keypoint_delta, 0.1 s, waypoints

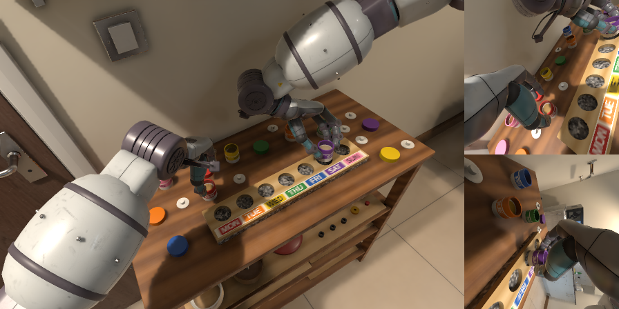R 187 537 507, 44 74 -51, 76 -1 65, 34, tips 21 31 153, 29 86 155, 6 84 154. L -127 534 427, 0 100 -1, -15 -1 -99, 56, tips 21 -19 153, 30 -96 155, 6 -96 154. Camera 609, -8 73 68, 99 11 0

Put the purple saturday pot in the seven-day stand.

R502500495509507516488505498t502524494i500483496m501493498 L500499500500501504498501496t501500500i500500500m500501499
